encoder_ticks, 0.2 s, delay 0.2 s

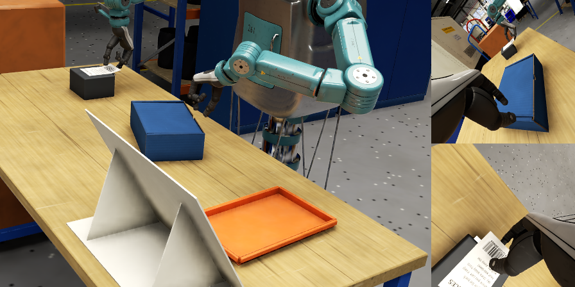R joints 49 72 -53 102 81 -87 -163, 424 -425 92, 51 13 -85, -85 -7 -53, 16, tips 15 25 124, 16 68 125, 6 43 74. L joints 42 59 -44 120 86 -55 -26, 414 166 152, 6 -16 -99, -34 92 -17, 10, tips 15 -29 125, 15 -64 125, 6 -43 74. Torso joints 325. Base. Camera 1255 1562 765, -50 -77 -40, -86 50 9
2601,2871,1445,3204,2967,1054,199,16,15,25,124,16,68,125,6,43,74,2529,2719,1544,3411,3022,1418,1749,10,15,-29,125,15,-64,125,6,-43,74,325,0,0,2048

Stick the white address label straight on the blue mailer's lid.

2645,2829,1446,3156,2976,971,189,6,15,31,124,16,60,125,6,43,74,2529,2720,1544,3411,3022,1418,1749,10,15,-29,124,15,-64,125,6,-43,74,325,0,0,2048
